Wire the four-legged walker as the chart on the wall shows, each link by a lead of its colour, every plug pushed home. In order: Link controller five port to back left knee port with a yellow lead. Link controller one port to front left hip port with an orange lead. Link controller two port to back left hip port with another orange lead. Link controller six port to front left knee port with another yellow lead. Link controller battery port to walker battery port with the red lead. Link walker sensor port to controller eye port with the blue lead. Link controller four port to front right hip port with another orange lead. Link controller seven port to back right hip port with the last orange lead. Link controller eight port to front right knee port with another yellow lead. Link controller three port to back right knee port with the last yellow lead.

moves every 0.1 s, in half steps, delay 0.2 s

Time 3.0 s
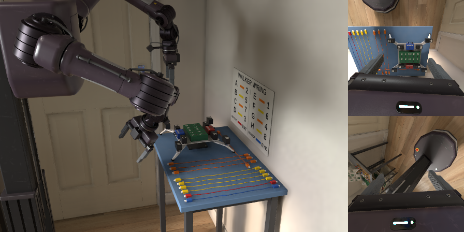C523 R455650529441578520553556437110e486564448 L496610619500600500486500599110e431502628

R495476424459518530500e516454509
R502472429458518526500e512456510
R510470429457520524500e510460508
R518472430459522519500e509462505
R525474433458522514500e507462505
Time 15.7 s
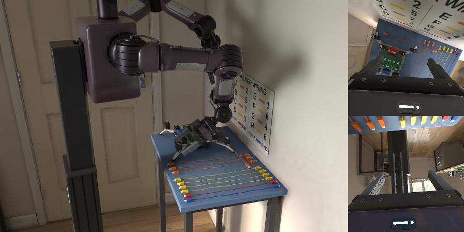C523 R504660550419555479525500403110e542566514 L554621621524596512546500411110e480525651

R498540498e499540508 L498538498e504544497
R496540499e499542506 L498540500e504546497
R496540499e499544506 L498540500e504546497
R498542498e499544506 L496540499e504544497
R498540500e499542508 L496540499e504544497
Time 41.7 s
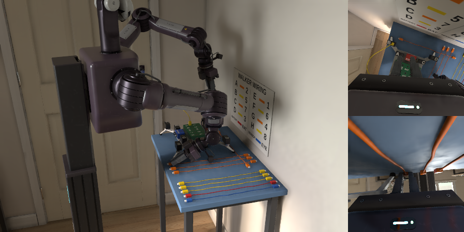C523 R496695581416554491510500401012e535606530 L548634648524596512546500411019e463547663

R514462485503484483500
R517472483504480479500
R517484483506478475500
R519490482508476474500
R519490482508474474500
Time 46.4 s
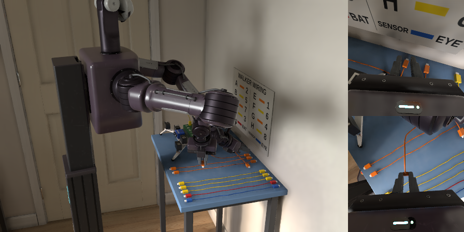C523 R529680556507593537598500479012e529583462 L585690598575554538545500411022e498602624

L498514498
L498514500e497516496
L498510500498500500500e494518503
R498498502 L496512501e496516499
L496514501500500502478e497512496
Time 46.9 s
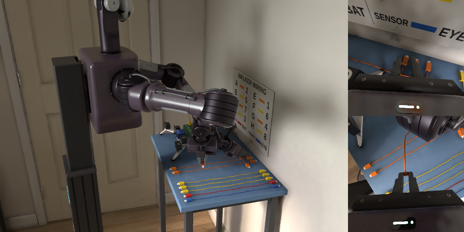C523 R529680555507593537598500479012e529583463 L585693598575553538545500411022e497605623

hold
hold
hold
hold
hold
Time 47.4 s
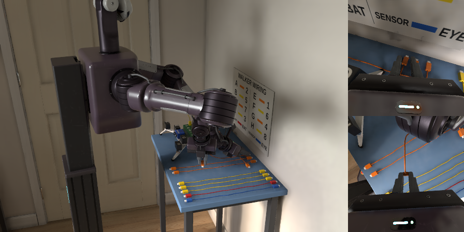C523 R529680556507593537598500479012e529583463 L585693598576553538545499411016e497606623

L493506497
L489494496
L485478497497500505500
L478452502497500505500
L469436509495498509500
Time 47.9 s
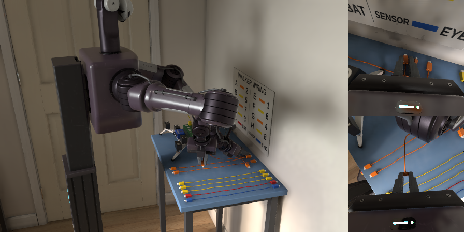C523 R529680556507593537598501479012e529583463 L584693598575554538545500411012e497605625

L459434523491496518500
L456438536486496527500
L453442543483494531500
L453442545481494532500e478464551
L453444545481494532500
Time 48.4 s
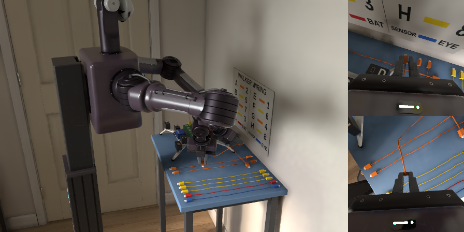C523 R529680556507593537598500479012e529583463 L574677603564569534547500412012e493597642

L453444543482494534500e481456540
L451444543482496534500e482440536
L451444543481494532500e479432530
L451446543481490532500e479434522
R498494502 L453450543481486530500e477434518
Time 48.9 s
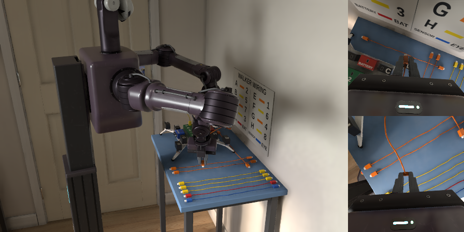C523 R529680556507593537598500479012e529583462 L562662615538590523551500414012e487582654

R497478515502494500500 L452458541480480526500e478444514
R495458529506486499500 L456462538482476524500e479450510
R494436544508478499500 L459470534485472519500e483458505
R492422556512474498500 L461476531488468514500e483464505
R487426567512476500500 L464484527488466512500e483468505
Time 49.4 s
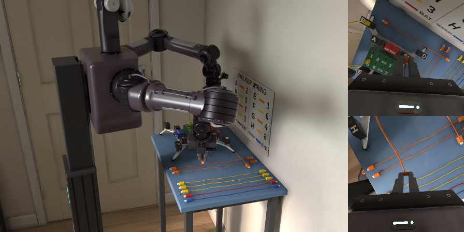C523 R529673560505592540599500487012e530580464 L550650626512599510566500424012e480567659

R481436578510478500500 L468486524489466508500e483470505
R475452588506482501500 L468488524491466508500e479472508
R470466595506488501500 L468490524489466506500e477474508
R464478596504492499500 L470492524489466506500e476482512
R462484596504494499500 L471494521487466506500e477498518
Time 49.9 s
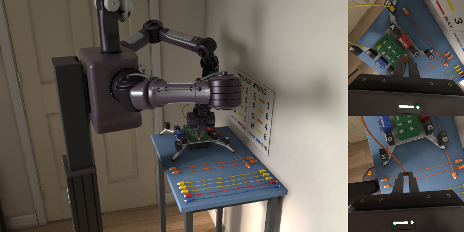C523 R524656581496588548600501507012e537573480 L541646633501600502586500450012e473558662

R464486596504494499500 L471500519485468505500
R464486596504494499500 L473508521485468505500
R464486594504496501500 L479516520483470505500
R464486594504496501500e494498594 L483524519480470503500
R465492591504494499500e488500593 L487534519476472502500
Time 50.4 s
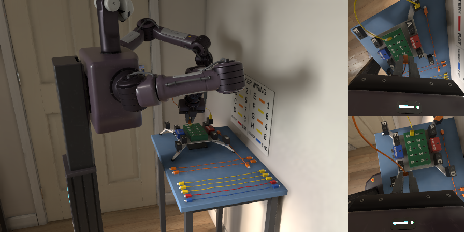C523 R515652609493586550599500514012e541572508 L534647640497599487598500480012e465561669

R467500589504494499500e485508586 L487542517474474501500
R473522576504494501500e483520576 L491548516473476499500
R478544561502494502500 L493550517473476499500
R485560543504494499500 L495552515473476497500
R493566528504496499500 L494550513475476496500
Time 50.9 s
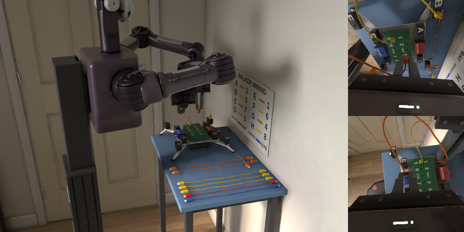C523 R507655633489585552598501519012e537575531 L531658646502593464600500505012e457573677

R495554517502496500500 L494540509479482496500
R495538509 L495528507485488497500
R496520503 L498512502491494497500
R500506498502500500500 L500502500
hold
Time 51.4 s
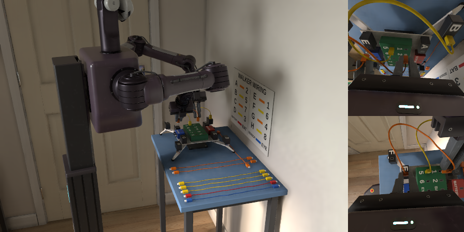C523 R505669641488584552597500522012e535584537 L530670649511584447598501522012e450582681

R499498496 L497498496502500500500
hold
hold
hold
hold
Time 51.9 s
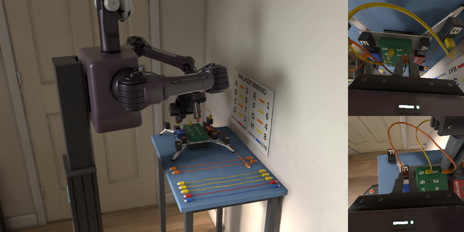C523 R505669641488584553597500523012e536584537 L530670649512584447597500522012e450582681

R499498496 L499498494
R501498494 L501498492
R501498494
hold
hold
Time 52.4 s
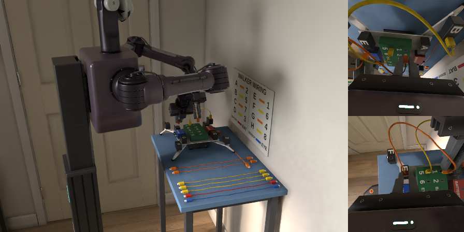C523 R505669640488584553597500523012e536584536 L531670649512584447597500522012e450582681

R497502496 L498500498
R495506497 L496504501500498500500
R493508497 L494508503
R494510499 L494508503
R496512499e495506509 L496510503
R498512498e497502507 L498510498
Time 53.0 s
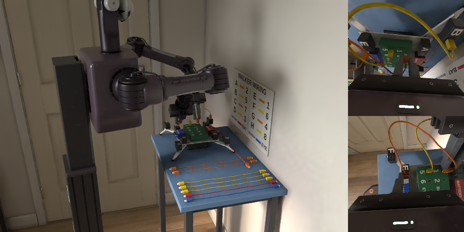C523 R504671640488584553597500523012e536586537 L530671650512584447597500523012e450583681

R500512498 L498512498
R500516498 L497516496
R500516498 L497516496
R500516498 L497516496
hold
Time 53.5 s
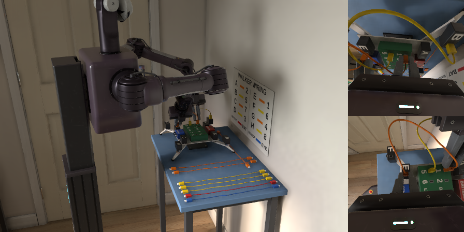C523 R504674640488583554597500522012e535586537 L530674650513584447597499523012e450585681

hold
R498504498 L497504496
R498498498 L497498496
R497496496 L497496496
hold
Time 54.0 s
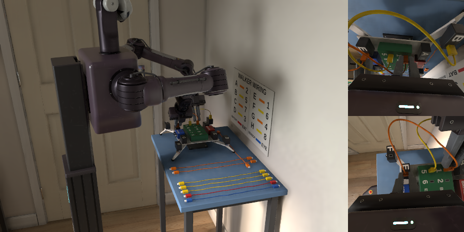C523 R504674640488584553597500522012e535587537 L530674650513583446597500523012e450585681

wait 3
L497494496
hold
hold
R497496496500500500514 L497494496500500500515
R497496496500500500507 L497494496500500500507
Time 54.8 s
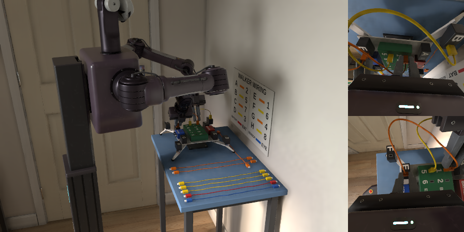C523 R504674640488584553597500522012e535586537 L530674650513584447597500523012e450584681

hold
hold
hold
R502500498
R503494493 L498494502
R502482486 L495482509
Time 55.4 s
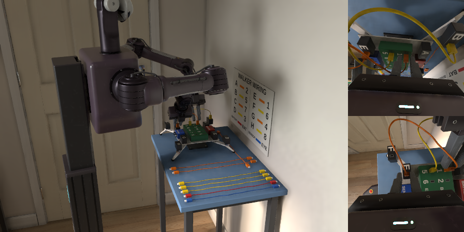C523 R504674640488584553597500522019e535586537 L530673650513584447597500523019e450584681

R504462475 L493462519
R508442462 L491440530500502500500
R510426454e514452455 L501430530506508501500
R511418447496500499500e510440454 L522430521517516503500
R512416441489502498500e505438457 L536432510523524504500
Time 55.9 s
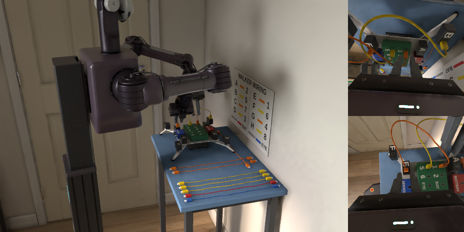C523 R505664634488584553597500522019e538578529 L529663656512584447598500522019e449579681

R513420437486504498500e498440464 L542436507525526504500
R507440438481510497500 L541438505527526503500
R501472439477520496500 L540438505527526501500
R498498441475526496500 L538440506524526500500e565440432
R496512444475526498500 L536442506524526498500e557442429
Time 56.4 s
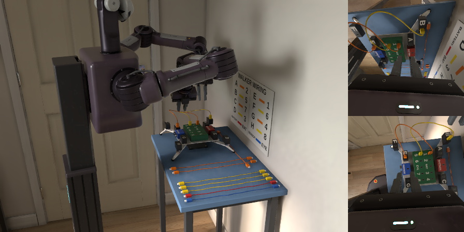C523 R508645618493590543599500516019e538564520 L539646659500594466600500499019e467564669

R497518446475526498500 L533448500526526495500
R499520447476528500500 L525460492524528496500
R497520448476528502500 L518472487520530497500
R497520448478526502500 L511482484517530495500
R497520448478526504500e495494509 L506492479517530493500
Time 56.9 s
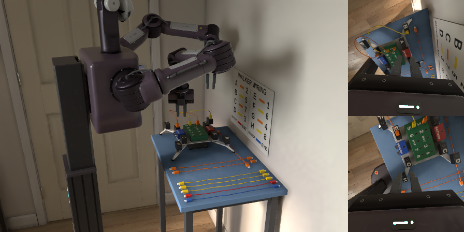C523 R508649603502598521599501490019e536561524 L548632660497599488596500473019e476551655

R495520446477526506500e491482508 L503496473515532493500
R497520448477526506500e493488507 L499500472513532494500
R499520447479528506500e500502502 L497502472513532492500
R499520449479528508500e502508502 L497504472512532490500
R498522452477526510500e500500502 L499504472512532490500
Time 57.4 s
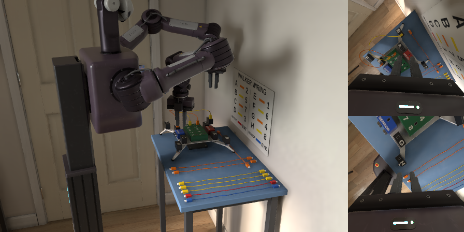C523 R507655589500600500594500465019e535560525 L550631654502600503584500446019e473547654

R495522458480526512500e499502504 L499504472510532490500e491500508
R496522464480526512500 L497504472510530490500
R494524468480526514500 L497504472510532488500
R493526473480524516500 L499502472508532488500e487508519
R492526479480524516500 L497502474506528489500e491514520
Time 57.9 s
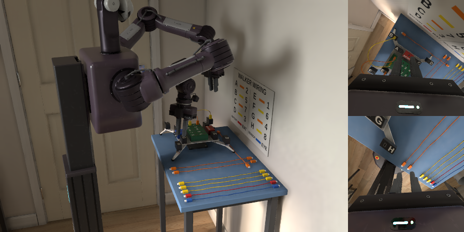C523 R507661578486597481581500442019e536563526 L550632647514598512563500422019e469545657

R491528483480524516500 L497502480505522491500e492508514
R490528488483524517503 L498500486503514495500
R490530490483524519500
R491530494485524521500
R491530494485524521500
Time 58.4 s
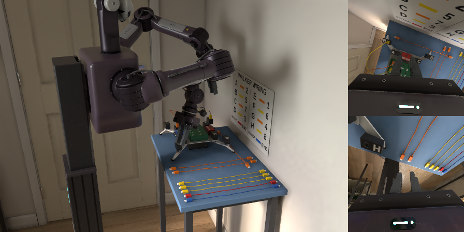C523 R504669573465589470565500424019e538573528 L550633642524596512546500411019e466546660

R489530494485524521500
R489530496487524521500
R489530496488524522500
R489530494490524522500
R489532494490524522503
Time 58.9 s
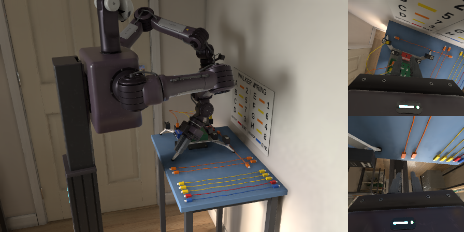C523 R502678572440574470545500411022e538586530 L550633642524596512546500411019e466546660

R491532494492524524500
R491526495494522521500
R493520495495516517500
R493512497498510511500
hold
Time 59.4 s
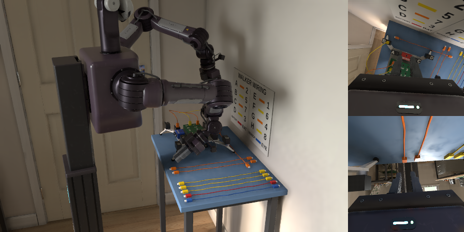C523 R500686572420557479525500403025e538598529 L550633642524596512546500411019e466546660

hold
hold
hold
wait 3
L498502500
R495500497
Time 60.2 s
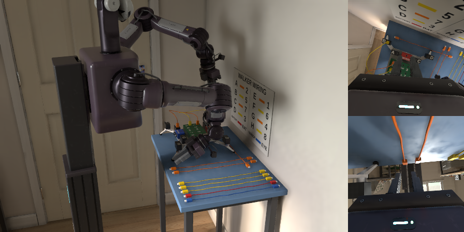C523 R499687572418554481522500402025e538599528 L550633642524596512546500411019e466546660

hold
hold
R498498498
R498498498500500500494
R498504498
R498514498
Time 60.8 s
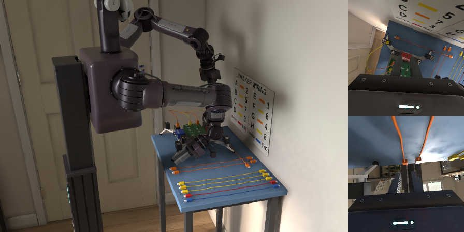C523 R499687572418554481522500403025e538599528 L550634642524596512546500411019e466546660

R495522497
R495526497500498500500
R498522498e488506522
R498516498e493502516
R498510498
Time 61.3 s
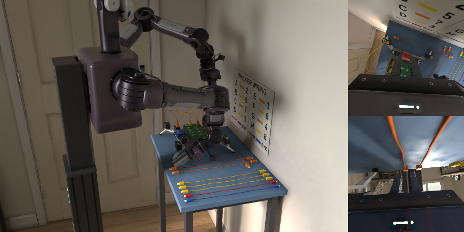C523 R499693572418554480523500403019e536602532 L550634642524596512546500411019e466546660

R497508496
hold
hold
R498498498500500498481
hold
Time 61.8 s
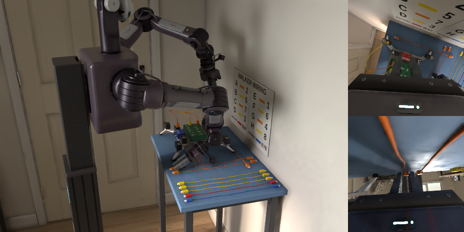C523 R499695572418554480523500403019e535603532 L550634642524596512546500411019e466546660

hold
hold
hold
hold
R500496498
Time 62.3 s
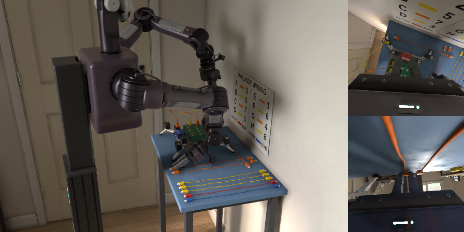C523 R499695572419555480523499403012e535603532 L550634642524596512546500411019e466546660

R499484496
R499470494502500500500
R503454491503496495500
R508446488504490489500
R514462485505484481500
R516482485508480474500
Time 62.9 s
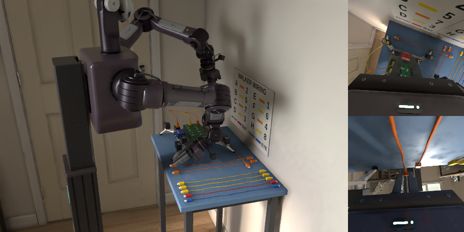C523 R500687571421557480525501403012e539596527 L550634642524596512546500411019e466546660

R518490487510480474500
R520492486512480474500
R522494484514478473500e503458491
R522494484514478473500
R520494484514478475500
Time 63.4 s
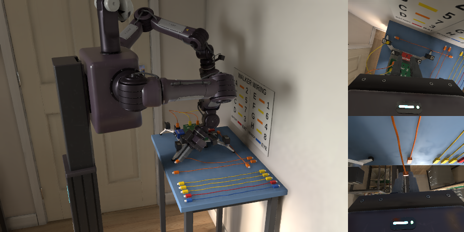C523 R505683567441576473543500410012e540585523 L550634642524596512546500411019e466546660

R520494484516480475500 L499500496502500498500
R522494484516480475500 L511510480503504493500
R520494484516478477500 L524522461506506489500
R522494484519476478500 L537534443509508484500
R523494482519476480500 L546542427509512480503
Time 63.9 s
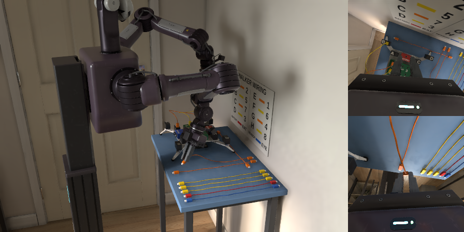C523 R511681563468591475561500421012e541577517 L552636639527595513544500410019e469547659

R521496482519476482500 L549546420508512478500
R521496482519476482500 L547548423510512476504
R521496482519476482500e499476458 L548548425510512474500e554528452
R522496484520474484500e498482454 L548546425508512476505
R522496484520474486500e500506433 L548546425508512476500
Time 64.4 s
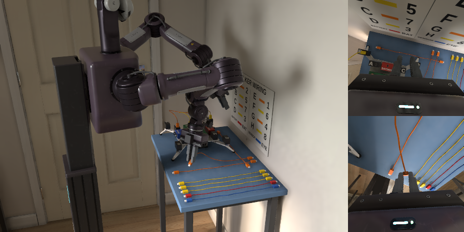C523 R518680559490599488578500437012e541570506 L565648619547587517534500406020e483554648

R523498482520474488500e498516421 L548548427508512474500
R523498482521472490500 L545554433506512475500
R524498484521472490500e485514417 L541560444506510475500e538576465
R524498486521472490500e479528406 L533566460506506477500e529594481
R520498486521474492500e471534406 L527572471506502479500e521596480
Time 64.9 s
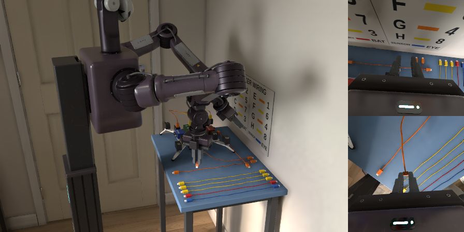C523 R525680554502600507591501460012e539573486 L578663599567572516524500403024e495568634

R516496487517478495500e470532420 L525574479504502479500e512590478
R512498490511484496500e476522445 L520572484504502479500e505592483
R506498497506492497500 L513558492503500483500e500578488
R500498502502498500500 L508542499502500487500e500552486
L504520501
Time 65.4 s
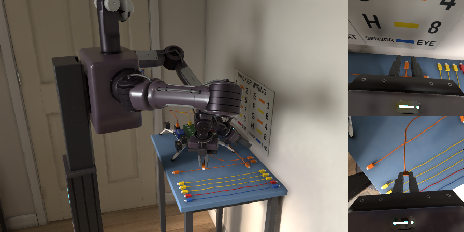C523 R530680550505597523598500479012e532579467 L585683591580558518522500402024e498592630

hold
hold
hold
R496500501 L496500503
hold
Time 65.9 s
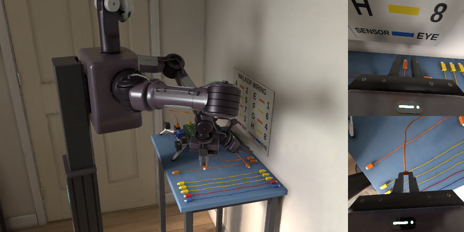C523 R530680550505597524598500479012e532579467 L587687591582554518521500402024e498595628

L497500505
L497500507
hold
hold
L498502498500500500495
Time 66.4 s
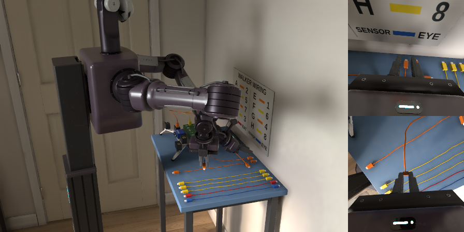C523 R530680550505597524598500479012e532579467 L586687592582554518522500402024e498595629

L498506498e498516498
R498498500 L496512499e496522501
L496514501e496522501
L498516498500502500500e497518496
L498516498
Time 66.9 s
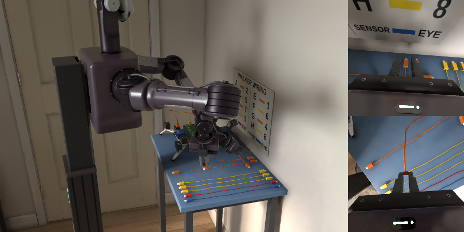C523 R530680550505597524598500479012e532579467 L586690591582554518522500402019e498598629

L498514498
L496514499e497518496
L496510501e494520503
L498506502e495514505
Le498510500
